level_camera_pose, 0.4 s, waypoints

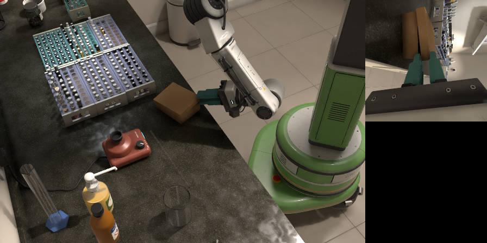R 15 929 932, -91 30 28, -29 -95 5, 17. Camera 984, -4 74 67, 100 5 0
R504732483409530528471405505017

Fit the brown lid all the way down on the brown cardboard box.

R504736483409530528471405505016
